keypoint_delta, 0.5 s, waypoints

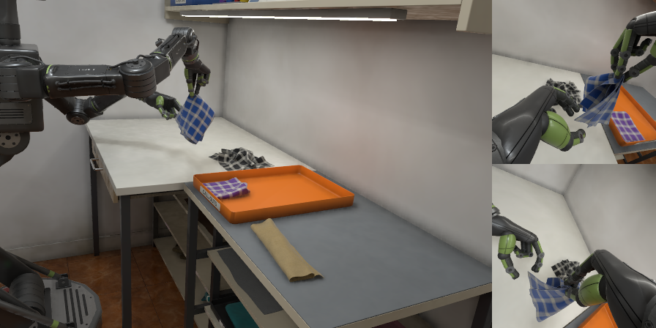R -173 234 1530, 2 100 1, 36 -2 93, 0, tips 14 34 125, 24 47 124, 8 50 125, -10 43 56, -22 42 51. L -252 334 1576, 45 55 -70, -84 0 -54, 32, tips 15 -23 124, 23 -70 125, 7 -71 125, -10 -40 66, -21 -39 60. Base. Camera 1318, 2 30 95, 100 -7 0

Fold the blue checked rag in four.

R500500500t503527490i496491496m497491495r499500500l501499500 L509502488501501501501501501t500500500i500500500m500500500l500500500 B500500500
